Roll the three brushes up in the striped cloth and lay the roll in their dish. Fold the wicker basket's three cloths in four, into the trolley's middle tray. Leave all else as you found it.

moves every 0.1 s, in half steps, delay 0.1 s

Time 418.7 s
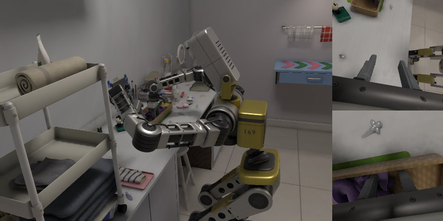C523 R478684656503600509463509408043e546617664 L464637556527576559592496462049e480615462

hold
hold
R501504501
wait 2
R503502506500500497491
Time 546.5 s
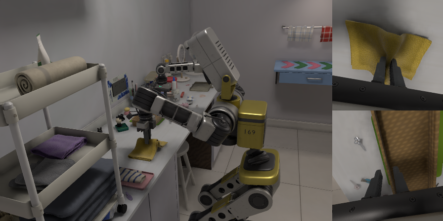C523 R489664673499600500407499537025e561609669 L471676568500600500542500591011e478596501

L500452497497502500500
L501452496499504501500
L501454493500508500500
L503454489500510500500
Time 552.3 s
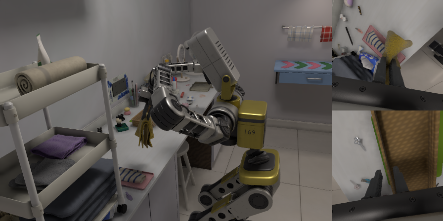C523 R489664673499600500407499537025e561609669 L473626524458591503591541503009e499591453

L506476450499526516500e528546444
L507474446502526516500e526560444
L510474440502526516500e523572447
L511474436503526517500e527580451
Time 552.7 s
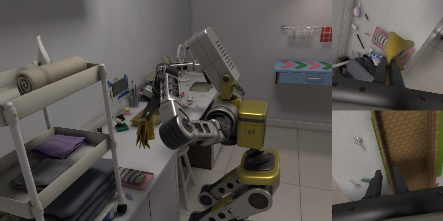C523 R489664673499600500407499537025e561609669 L475620512449585513584552485009e505601441

L511474433505526518500e532582458
L513472429505524518500e533584462
L515472426506524517500
L515470426507524518500
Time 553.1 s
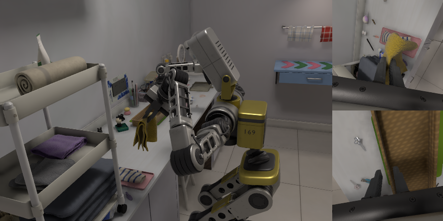C523 R489664673499600500407499537025e561609669 L478615497442577527572564473009e512620431

L515470426507524518500e542564479
L515470426507524518500e541556486
L514470425507522518500e539544491
L508468422507518518500e538534492
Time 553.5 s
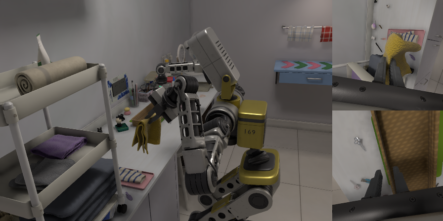C523 R489664673499600500407499537025e561609669 L482608480439567542557574465009e521635427

L504466421507514518500
L497466419507510518500
L488464420507504518500e524508495
L483464420510496518500e531498494
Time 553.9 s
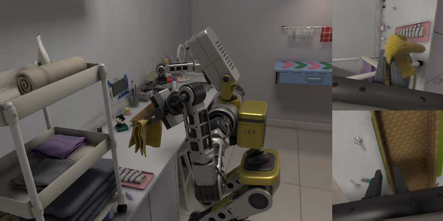C523 R489664673499600500407499537025e561609669 L482600462435555552543583465009e527641425

L477464420512492517500e531492494
L470462421510488515500e521488495
L463462426510486515500
L452460432512484517500
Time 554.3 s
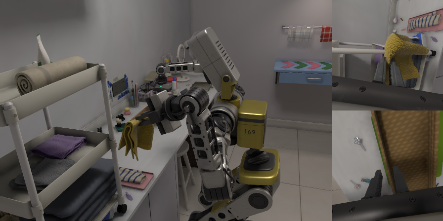C523 R489664673499600500407499537025e561609669 L476592444426543552535590475009e533639424

L439458442510480518500
L427460463509478517500
L420464482507478515500
L430472492507480513500
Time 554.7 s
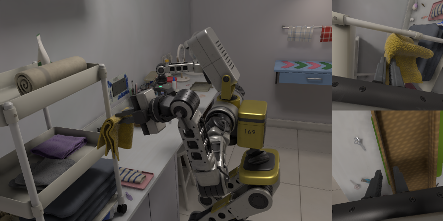C523 R489664673499600500407499537025e561609669 L462584433415530543526595486009e530635425

L450480497504486510500
L475488501503492506500
L492496500
hold
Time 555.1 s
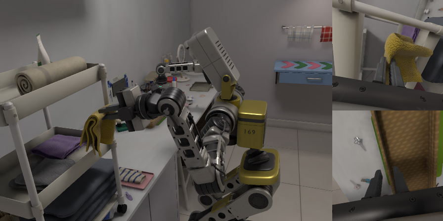C523 R489664673499600500407499537025e561609669 L453580433410524536522597491009e527634425

hold
hold
hold
hold
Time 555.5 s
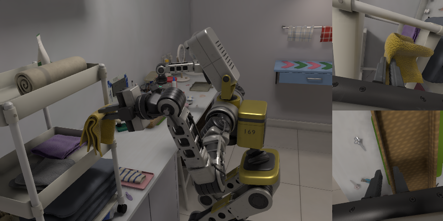C523 R489664673499600500407499537025e561609669 L453580432410524536522597491009e527634425

hold
hold
hold
hold
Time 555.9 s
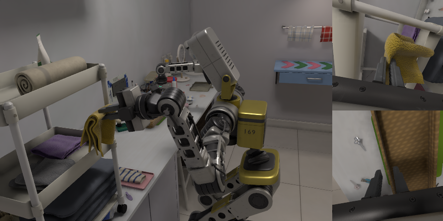C523 R489664673499600500407499537025e561609669 L453580433410524536522597491009e527634425

hold
hold
hold
hold
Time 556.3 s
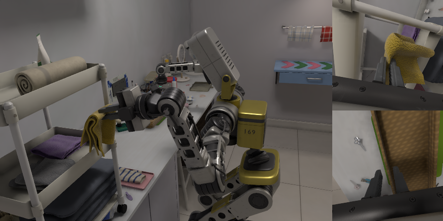C523 R489664673499600500407499537025e561609669 L453580433410524536522597491009e527634425

hold
L487494505502500504500
L473488511503500506500
L458486518504500507500
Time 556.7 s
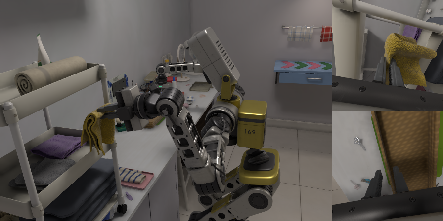C523 R489664673499600500407499537025e561609669 L452579433410522536521597491008e527634425

L450488521504500507500
L448494520503500508500
L447500521503498508500
L450506521503498508500
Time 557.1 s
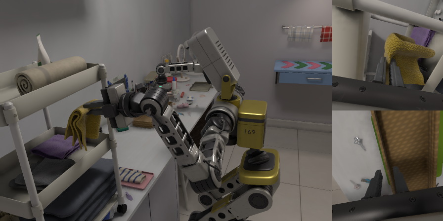C523 R489664673499600500407499537025e561609669 L440578437409517537516599494008e524632426

L452510521503500508500
L455520521503500506500
L458530521503500506500
L458534521
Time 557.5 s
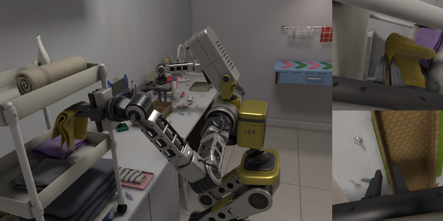C523 R489664673499600500407499537025e561609669 L430581442408512537511599496008e524632426

L458532521
L457522522
L455512524
L454506522
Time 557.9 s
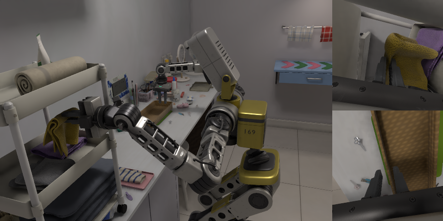C523 R489664673499600500407499537025e561609669 L420587447408511537510599496008e524632426

L451502522
L450500524
L450500524
L457500519
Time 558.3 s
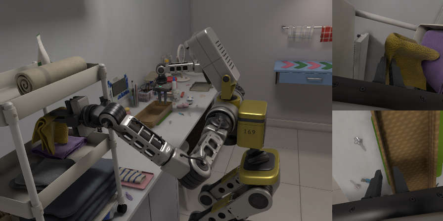C523 R489664673499600500407499537025e561609669 L409588452408511537510599496008e516628428

L468500513500500500500
L482498507
hold
hold
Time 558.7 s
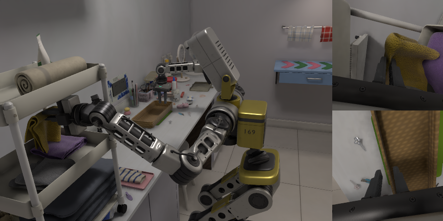C523 R489664673499600500407499537025e561609669 L403588455408511537511599496008e510626431

hold
hold
hold
hold
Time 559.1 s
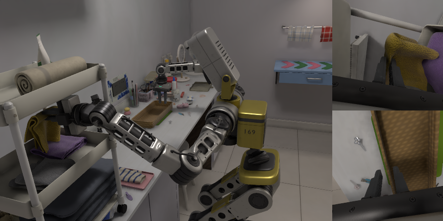C523 R489664673499600500407499537025e561609669 L403588455408511537511599496008e510626431

hold
hold
hold
hold
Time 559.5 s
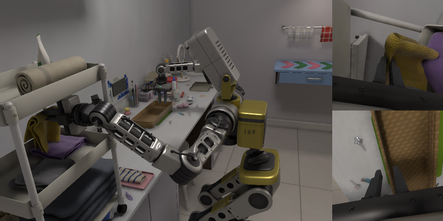C523 R489664673499600500407499537025e561609669 L403588455408511537511599496008e510626431

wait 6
L503506500499500499500
L504512498497500494500
L506514497497500492500
L507514498496500490500
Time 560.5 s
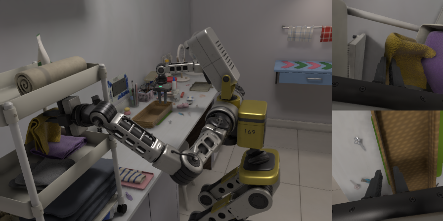C523 R489664673499600500407499537025e561609669 L404589455408515537514599494008e511626431

L510516498496500490500
L510514498497500489500
L513512495495498487500
L515512495494500486500
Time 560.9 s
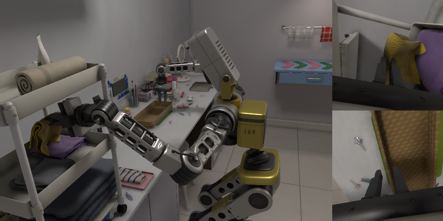C523 R489664673499600500407499537025e561609669 L406593454410523536522597492008e511626431

L518510495493500485500
L520510494494500483500
L522510491494500483500
L525510491494500483500
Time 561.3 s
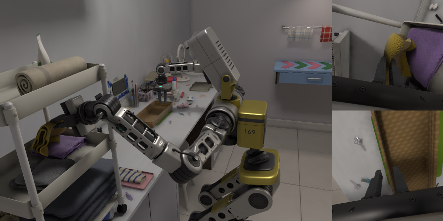C523 R489664673499600500407499537025e561609669 L410595453413535534533594487008e510626431

L525510491493500482500
L525512491491500480500
L527512489491500480500
L525514488493500482500
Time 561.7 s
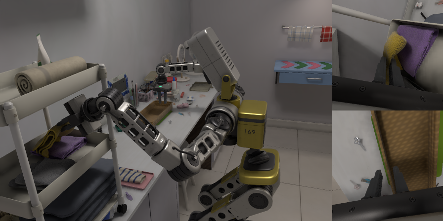C523 R489664673499600500407499537025e561609669 L416597451419549532545587482008e509624432

L525516488491500480500
L525516491492500479500
L524516492492500479500
L522518491493500482500
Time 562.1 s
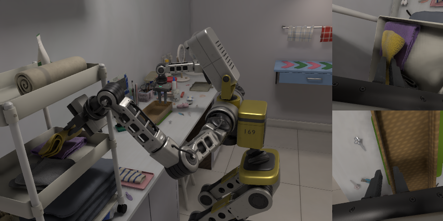C523 R489664673499600500407499537025e561609669 L422601448427562529558579477008e508623433

L521518492493500482500
L518518493494500483500
L510512496496500490500
hold
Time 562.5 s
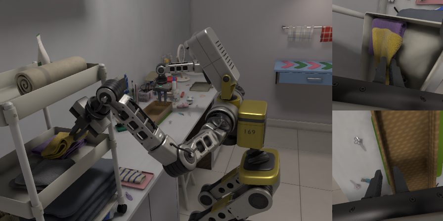C523 R489664673499600500407499537025e561609669 L426604447435572526567570474008e506622434

hold
hold
L504504498498500496500
L508508497497502492500
L513514495495502487500
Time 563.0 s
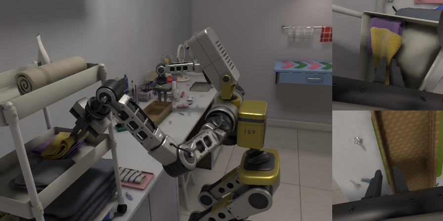C523 R489664673499600500407499537025e561609669 L426605446436573525568569473008e506622434

L514518494494500486500
L514520494494500486500
L513520495494500486500
L511522494495500487500
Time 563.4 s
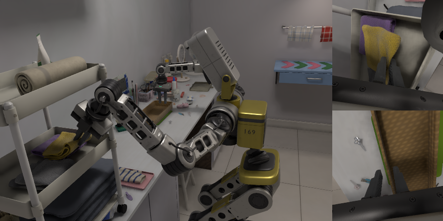C523 R489664673499600500407499537025e561609669 L429609445443579523573561470008e505621434

L511522494495500487500
L510518496496500490500
L507514498497500492500
hold
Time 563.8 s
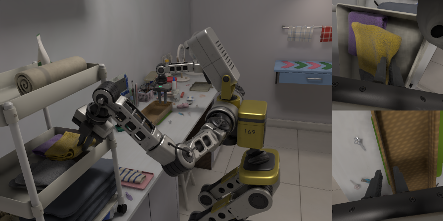C523 R489664673499600500407499537025e561609669 L431613444450584520578553468008e505622434

hold
hold
L499500501499500501504
L496500502500498503510
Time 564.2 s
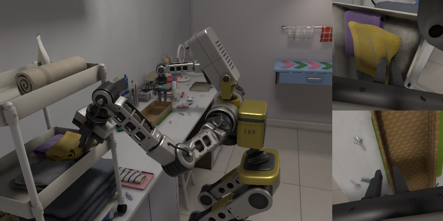C523 R489664673499600500407499537025e561609669 L432614444452585520579552468008e505622434

L496500502
L496498502500500503506
L496496502502500504500
L496494502502500504504
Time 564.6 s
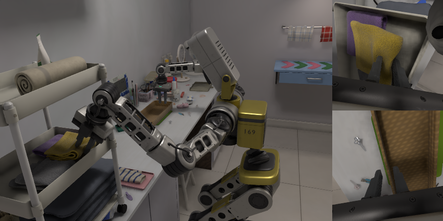C523 R489664673499600500407499537025e561609669 L431614444450584519578554469024e506622434

L494494503502500504500
L494492503503500506500
L500486500503500508500
L504480498504500510500
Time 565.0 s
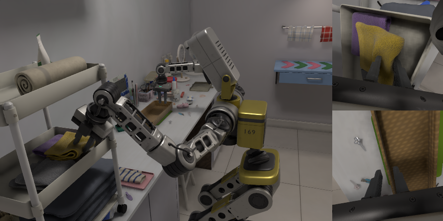C523 R489664673499600500407499537025e561609669 L430612445447582521576557470028e506622434

L507474496506500514500
L508470494507500515503
L513468493507500515500
L515468493506500517500
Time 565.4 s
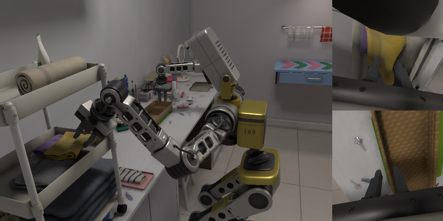C523 R489664673499600500407499537025e561609669 L432606444438575524570566473031e508623433

L518470490506500517500
L520472488506500517500
L524474487506500517500
L527476487506502514500
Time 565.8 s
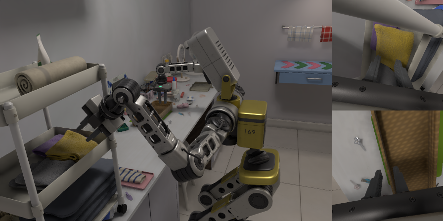C523 R489664673499600500407499537025e561609669 L436600442429565527560576476031e512625430

L524480490506502511500
L518486493503500508500
L510494496
hold
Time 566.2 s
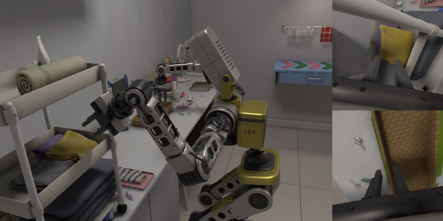C523 R489664673499600500407499537025e561609669 L441596439424558530554581478031e516627428

hold
L514498494501500501503
L529498489503502506512
L546496483503504508500
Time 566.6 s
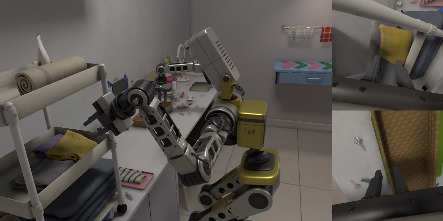C523 R489664673499600500407499537025e561609669 L443595439424557530553582479043e517627428

L559496479504504510514
L566498480506506508500e537528491
L566500483506506508520e531530494
L566502489504508510500
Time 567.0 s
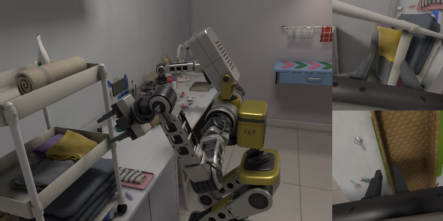C523 R489664673499600500407499537025e561609669 L456595434421550535546586480071e525633425

L566504491504510510522
L568508493504512507500
L565508496504512507510e542522496
L554506496504510507500e548516496
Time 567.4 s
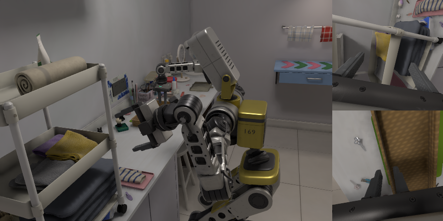C523 R489664673499600500407499537025e561609669 L471596433421544543539590480110e532639424

L538504498502506504500e538508498
L520502500
hold
hold
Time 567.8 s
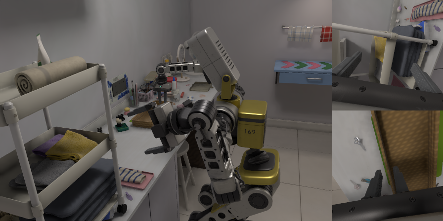C523 R489664673499600500407499537025e561609669 L478597432421541546535591479110e540642424

hold
R501510499501500499504
R501520499501500499508
R500532500
R500540500499500499500
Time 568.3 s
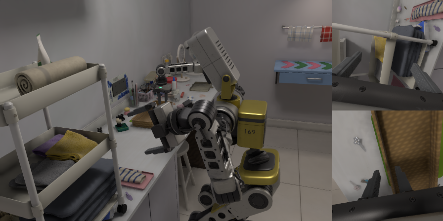C523 R489666672500600501407500537033e561609669 L478597432421541546535591479110e540642424

R500544500
R500542500
R500542500
R499540499
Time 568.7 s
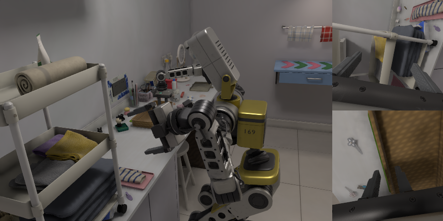C523 R489675673500600500407500537033e560613670 L478597432421541546535591479110e540642424

R497534500
R500524500
R500512500
hold
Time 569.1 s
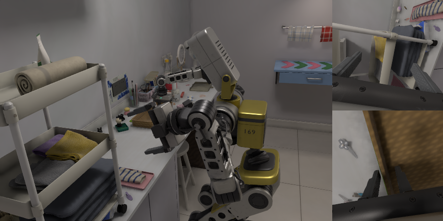C523 R489683673500600500407500537033e560616671 L478597432421541546535591479110e540642424

hold
hold
R500498500500498500485
R499498501500498500476e500492497
hold
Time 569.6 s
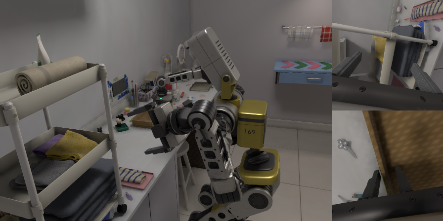C523 R489683673500600500407500537025e560616671 L478597432421541546535591479110e540642424

hold
hold
R500500500500500500492
hold
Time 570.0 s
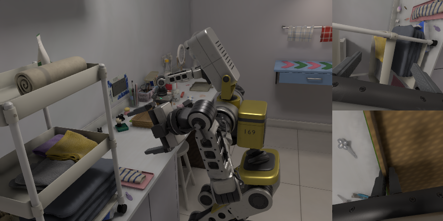C523 R489683673500600500407500537008e559615670 L478597432421541546535591479110e540642424

hold
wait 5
R501488499
R501474499
R504458496500500503500
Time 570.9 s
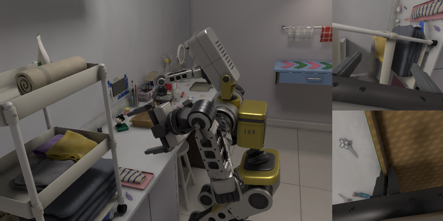C523 R489682673501600500407501537005e559615670 L478597432421541546535591479110e540642424

R513452493
R528462485
R541480478
R547492473
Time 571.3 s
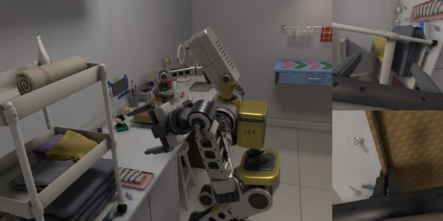C523 R493673670500600500407500537005e564613671 L478597432421541546535591479110e540642424

R547496471e547498509
R542498465
R536498460
R529498453
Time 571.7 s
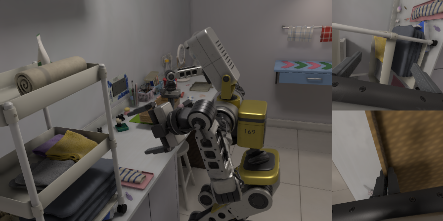C523 R503673663500600500407500537005e574613673 L478597432421541546535591479110e540642424

R520498447
R513500446
R509500445
R504500443
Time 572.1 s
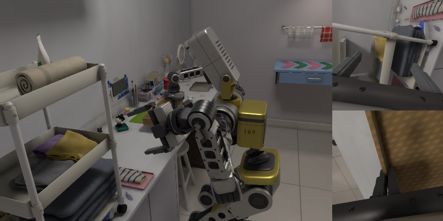C523 R507673651500600500407500537005e576613673 L478597432421541546535591479110e540642424

R496500444e477482492
R489500445
R485500447
R483500445
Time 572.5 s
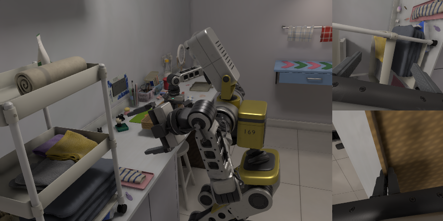C523 R506673639500600500407500537005e571610672 L478597432421541546535591479110e540642424

R483500445
R482500447
R482500447e460480481
R482502447
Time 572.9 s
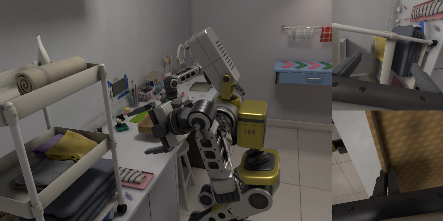C523 R502673627500600500407500537005e562607669 L478597432421541546535591479110e540642424

R482500447
R483502448
R480502448
R480504448
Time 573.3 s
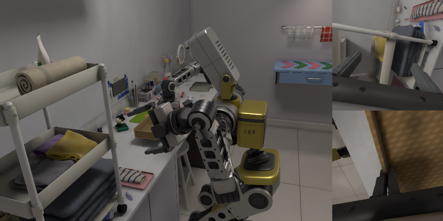C523 R499674615500600500407500537005e552604663 L478597432421541546535591479110e540642424

R480506448e457488467
R478508448
R478506448
R479506450
